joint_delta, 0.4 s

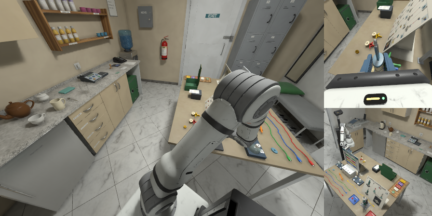R joints 117 28 120 86 53 39, -16 -532 193, 58 -60 -54, -72 -69 0, 32. Torso joints 501. Base. Head -52 39. Camera -24 83 744, 47 -61 -63, -79 -61 0

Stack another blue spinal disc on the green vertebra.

R500499500495497505514 B500500500 E499500
